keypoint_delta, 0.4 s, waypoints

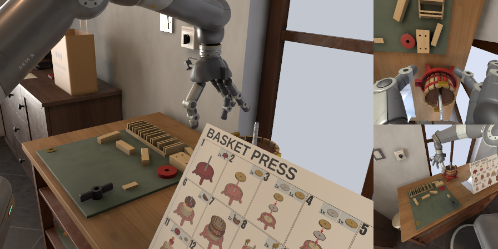R 76 338 897, 5 100 -1, 79 -3 62, 91, tips 0 -58 176, 30 121 161, 0 56 178, -30 120 161. Base. Camera 1316, 1 38 93, 100 -3 0

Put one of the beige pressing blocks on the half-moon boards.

R370531577507498479507500498t500496500i500504497m500502500r500505495 B500500500
